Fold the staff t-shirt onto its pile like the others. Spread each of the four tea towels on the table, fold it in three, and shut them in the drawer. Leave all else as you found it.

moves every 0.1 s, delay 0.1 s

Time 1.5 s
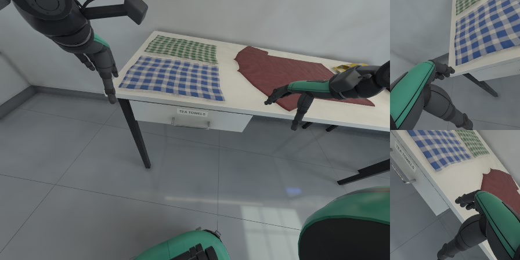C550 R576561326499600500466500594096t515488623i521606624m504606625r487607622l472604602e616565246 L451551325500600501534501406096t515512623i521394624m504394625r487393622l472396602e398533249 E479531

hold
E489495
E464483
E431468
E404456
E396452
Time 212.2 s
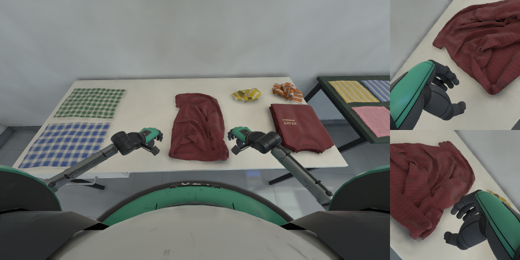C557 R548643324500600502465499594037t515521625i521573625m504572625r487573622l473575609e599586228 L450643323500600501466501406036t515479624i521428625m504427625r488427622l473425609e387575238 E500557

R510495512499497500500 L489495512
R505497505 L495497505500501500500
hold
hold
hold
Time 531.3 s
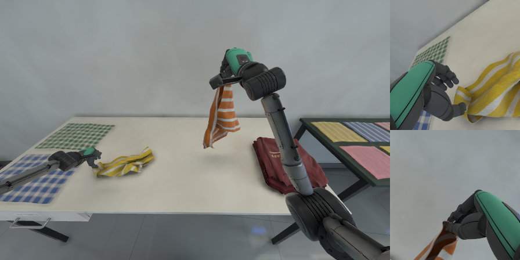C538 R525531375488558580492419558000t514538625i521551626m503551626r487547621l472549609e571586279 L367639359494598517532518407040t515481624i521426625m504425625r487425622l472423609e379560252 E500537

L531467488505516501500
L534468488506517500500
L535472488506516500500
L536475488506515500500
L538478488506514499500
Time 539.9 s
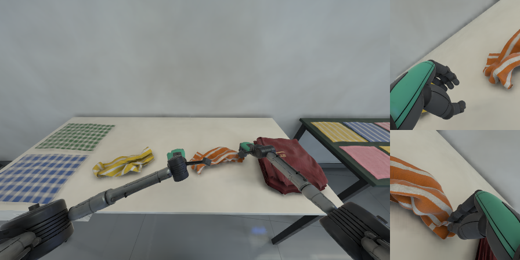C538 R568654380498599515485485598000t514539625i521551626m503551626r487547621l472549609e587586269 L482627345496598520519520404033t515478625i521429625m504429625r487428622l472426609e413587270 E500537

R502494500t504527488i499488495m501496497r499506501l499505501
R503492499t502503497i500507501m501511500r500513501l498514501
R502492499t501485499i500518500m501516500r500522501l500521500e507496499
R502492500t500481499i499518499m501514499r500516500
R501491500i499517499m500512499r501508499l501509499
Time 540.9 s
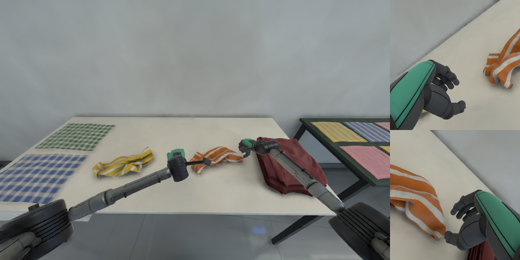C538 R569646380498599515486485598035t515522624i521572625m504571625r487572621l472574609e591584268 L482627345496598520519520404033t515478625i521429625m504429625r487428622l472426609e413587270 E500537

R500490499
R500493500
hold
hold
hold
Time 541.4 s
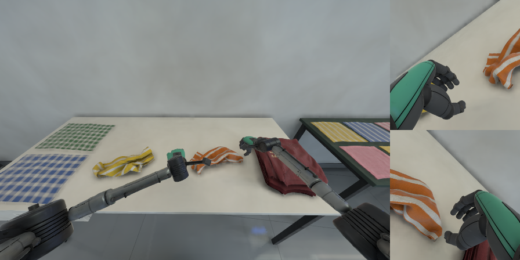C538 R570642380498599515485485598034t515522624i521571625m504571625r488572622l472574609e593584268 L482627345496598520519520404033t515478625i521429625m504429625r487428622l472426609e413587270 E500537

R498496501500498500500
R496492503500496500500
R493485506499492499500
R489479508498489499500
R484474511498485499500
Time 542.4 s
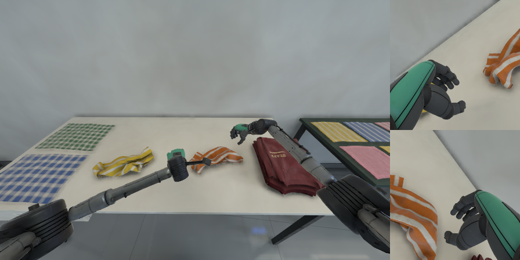C538 R556627388495599509451490586034t515522624i521571625m504571625r488572622l472574609e587575280 L482627345496598520519520404033t515478625i521429625m504429625r487428622l472426609e413587270 E500537

R463489516500483500500
R461491516500483500500
R465493513500486500500
R473495510500490500500
R481498507501493500500e460464519
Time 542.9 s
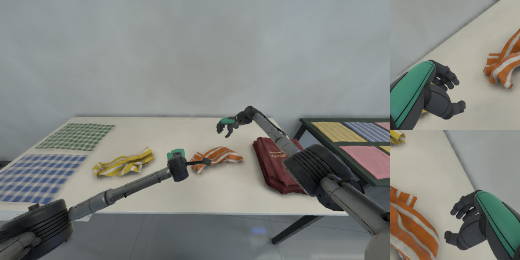C538 R536623395492599506428490568034t515522624i521571625m504571625r488572622l472574609e565562296 L482627345496598520519520404033t515478625i521429625m504429625r487428622l472426609e413587270 E500537

R488499503e468469514
R496500500500499499500e484483506
hold
L501500499
hold
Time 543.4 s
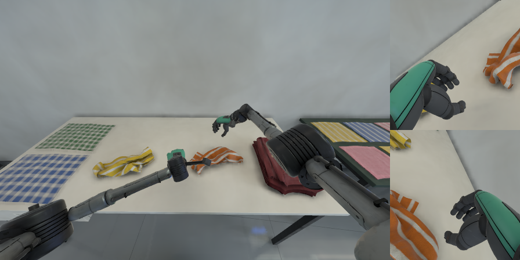C538 R533623396493600506425490565034t515522624i521571625m504571625r488572622l472574609e556553300 L482627345496598520519520404033t515478625i521429625m504429625r487428622l472426609e413587270 E500537

hold
E500504
E500523
E500550
E500571
E500572
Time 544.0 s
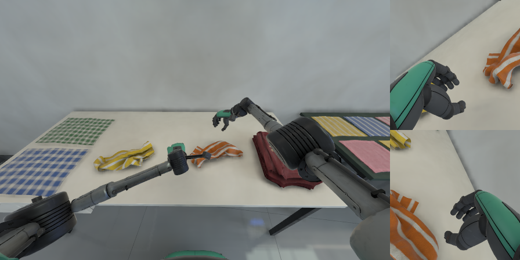C544 R533620397493600506425490566034t515522624i521571625m504571625r488572622l472574609e556551301 L482625346496598520519520404033t515478625i521429625m504429625r487428622l472426609e413584272 E500543

E500552
hold
hold
hold
hold
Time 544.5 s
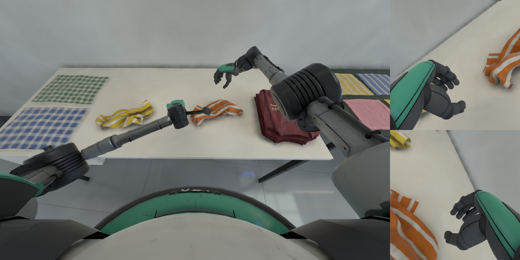C557 R533616401493600506425490566034t515522624i521571625m504571625r488572622l472574609e556547304 L482620349496598520519520404033t515478625i521429625m504429625r487428622l472426609e413580275 E500556

hold
hold
R500499499e515518494 L500500499499499500500
R497499493e531535486 L500500497499497500500
R493501484 L500501494499495499500
R489500478500501500500 L501501492498493499500
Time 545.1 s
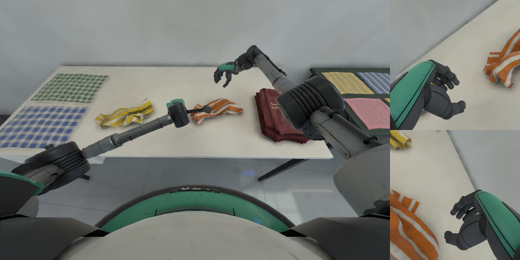C557 R532615398493600507425490566034t515522624i521571625m504571625r488572622l472574609e566557299 L482620348496598518523519404033t515478625i521429625m504429625r487428622l472426609e413580275 E500556

R487500474 L501502490497491499500
R486500472500501501500 L500502489497490499500
R485500471500502501500 L499503489497490499500
R485499472 L500503489497490499500
R486499474500501500500 L500502490497491499500
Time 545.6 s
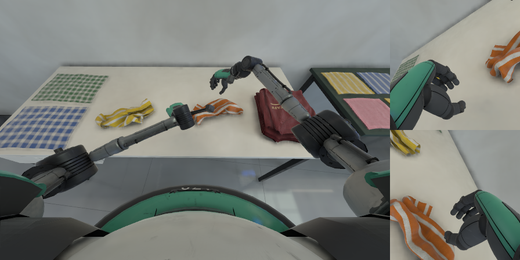C557 R526615385493599507428490568034t515522624i521571625m504571625r488572622l472574609e579569289 L482622343495599512539513409033t515478625i521429625m504429625r487428622l472426609e418583274 E500556

R488499477500501500500 L500501491497492500500
R491499483 L500501493498494500500
R495499490 L500501495499496500500
R497500495
hold
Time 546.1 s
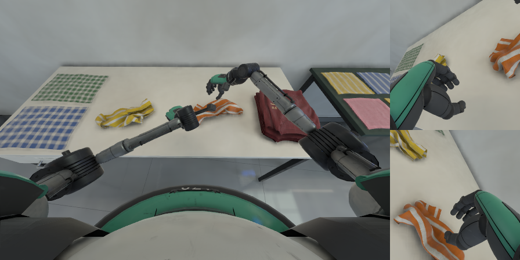C557 R522615377493599508428490569034t515522624i521571625m504571625r488572622l472574609e583572285 L482623340495599509547510412033t515478625i521429625m504429625r487428622l472426609e420585273 E500556

hold
hold
B502498500
B509492500
B518482500
R503502503499501501500 B527473500
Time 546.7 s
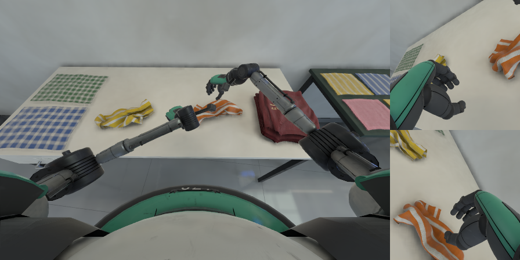C557 R522614378493599508428490569034t515522624i521571625m504571625r488572622l472574609e584573286 L483622340495599510547511412033t515478625i521429625m504429625r487428622l472426609e422585275 E500556

B532468500
B535466499
B533467499
B528472500
B520480500
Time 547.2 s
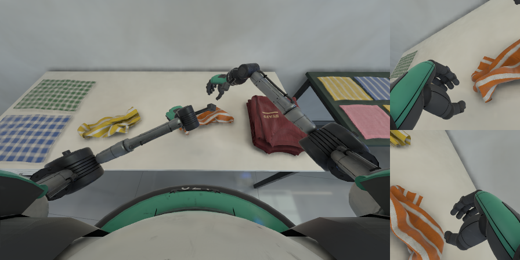C557 R521616377492599507429490570034t515522624i521571625m504571625r488572622l472574609e582572283 L482623339495599509547510412033t515478625i521429625m504429625r487428622l472426609e419585272 E500556

R497497497 B511489500
hold
hold
hold
hold
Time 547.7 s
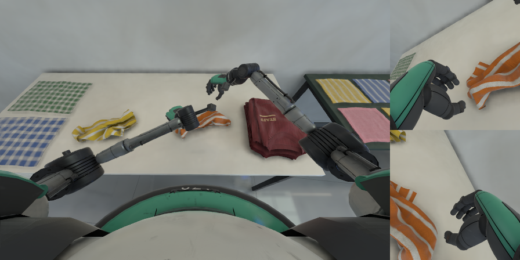C557 R522615377493599507429490569034t515522624i521571625m504571625r488572622l472574609e583572285 L482622340495599509547510412033t515478625i521429625m504429625r487428622l472426609e421585274 E500556

hold
hold
hold
hold
L499500499
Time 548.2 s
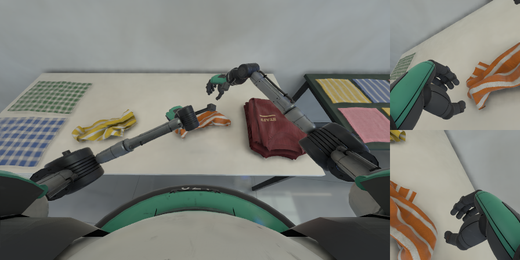C557 R522615377492599507429490569034t515522624i521571625m504571625r488572622l472574609e583572284 L482623340495599509547510412033t515478625i521429625m504429625r487428622l472426609e420585273 E500556

L500505499499498499500
L500513499498495499500
L500522499497492498500
L499530498497489498500
L499533497497488497500
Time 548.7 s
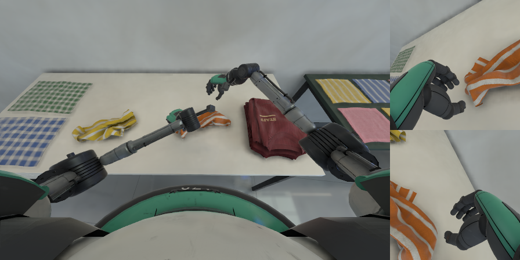C557 R522615377492599507429490569034t515522624i521571625m504571625r488572622l472574609e583572284 L482631339497600505556506417033t515478625i521429625m504429625r487428622l472426609e424587271 E500556

L498533497497488497500
L499526497497490498500
L499518498498493499500
L500509499499496499500
hold
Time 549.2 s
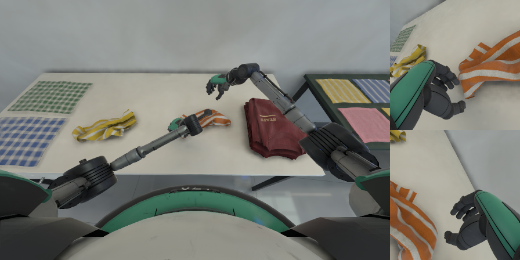C557 R522615377492599507429490569034t515522624i521571625m504571625r488572622l472574609e583572284 L481643338500600500568500427033t515478625i521429625m504429625r487428622l472426609e429591269 E500556

hold
hold
L500502500
L500506501e500498503
L501513502
L501517504
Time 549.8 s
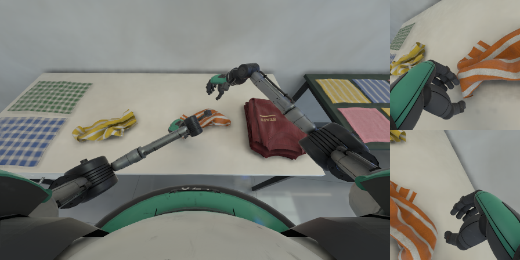C557 R522615377492599507429490569034t515522624i521571625m504571625r488572622l472574609e583572284 L482645338500600500568500427033t515478625i521429625m504429625r487428622l472426609e429590270 E500556

L501519503
L501518503
L501515502
L501510501
L500505501
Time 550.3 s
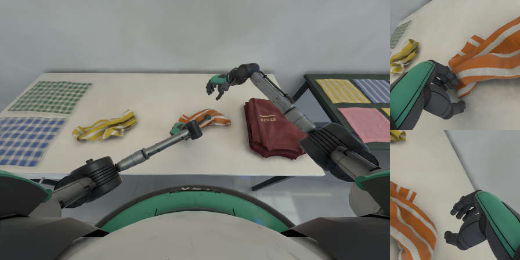C557 R522615377492599507429490569034t515522624i521571625m504571625r488572622l472574609e583572284 L482654340500600500568500427033t515478625i521429625m504429625r487428622l472426609e432591269 E500556

L500502500
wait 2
Lt500496500i500502501m500502500r500503500l500504500
Lt500494500i500504500m500505500r500505500l500506500
Li500505500r500505500
Lt500495500i500506500m500505500r500505500l500505500
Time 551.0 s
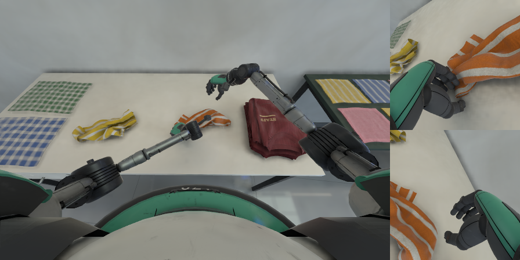C557 R522615377492599507429490569034t515522624i521571625m504571625r488572622l472574609e583572284 L482654340500600501568501427029t515474625i521430626m504431625r488431622l472429609e433591269 E500556

Lt500495500i500505500m500505500r500505500l500505500
Li500505500m500505500r500505500l500505500
Lt500495500i500506500m500505500r500505500l500505500
Lt500495500i500505500m500505500r500505500l500505500
Lt500495500i500506500m500505500r500505500l500505500
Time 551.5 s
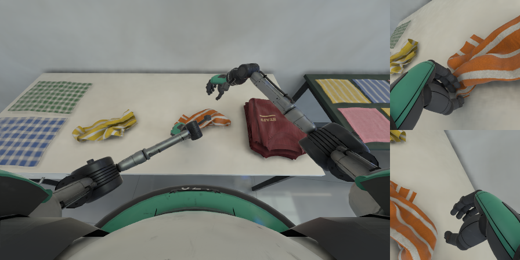C557 R522615377492599507429490569034t515522624i521571625m504571625r488572622l472574609e583572284 L482654340500600501568501427013t515467625i521438626m504440625r488439622l472438609e433591269 E500556

Lt500495500i500506500m500505500r500505500l500505500
Lt500494500i500507500m500505500r500505500l500505500
Lt500494499i500508499m500505500r500505500l500505500
Lt500492500i500509499m500505500r500505500l500505500
Lt500492499i500509498m500505500r500505500l500505500
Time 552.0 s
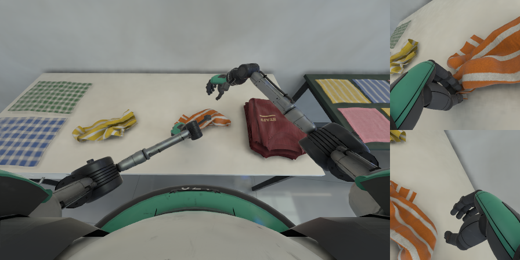C557 R522615377492599507429490569034t515522624i521571625m504571625r488572622l472574609e583572285 L482654340500600501568501427002t515462625i521443627m504447626r487446622l472445609e433591269 E500556

Lt500494499i500508498m500506499r500505500l501505500
Lt502482494i499511496m500507497r500504500
Lt504468487i498518493m501510495
Lt505457479i497523489m501513493
hold
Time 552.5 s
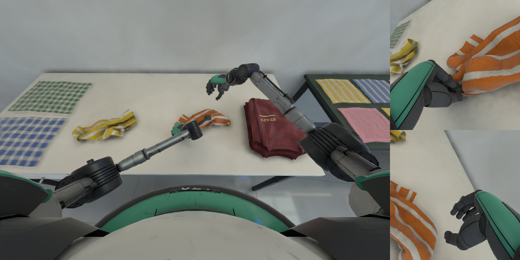C557 R522615377492599507429490569034t515522624i521571625m504571625r488572622l472574609e583572284 L483654340500600501568500427000t514460626i521449626m504449626r487453622l473451609e433591269 E500556

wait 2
Li497520490m496515492
hold
Rt500502500i500498500m500498500r500498500l500498500 L499502500
R497501500t500504500m500499500 L499501499t506463481
R494503500500499500500t501512498i500494499m500497500 L498499498499501500500
R488506500500498500500t500502500i500499500m499500500 L498495495499502500500
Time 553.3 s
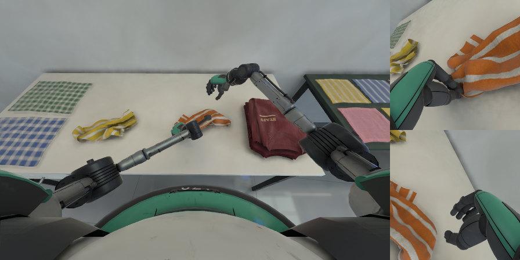C557 R521615377492599507429490569031t515524624i521570625m504570625r488570622l472573609e582573285 L483654340500600500568500427000t514455625i522450626m509446628r487453622l473451609e432591269 E500556

R483507500500497500500t500498500 L498491491500503500500
R478510499500497499500m500501500 L499488487500503500500
R476511498500497499500 L498489485500504500500
R475513498500497499500i500501500 L497491483500505500500
R476513499500497500500 L497492481500506500500
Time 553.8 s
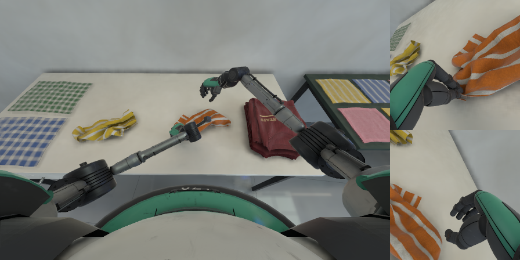C557 R511620377493600506425491566029t515525624i521569625m504570625r488570621l472572609e575574287 L482649334500600500564500423000t513454625i522450626m509446628r487453622l473451609e426592266 E500556

R475514498500496500500 L497493479500507500500e482499492
R476514498500496500500 L497494477500507500500e481498492
R476515498500497499500 L497495475500507500500
R477515498500497499500 L497496473499507500500
R479513498500497500500 L497497473499506500500
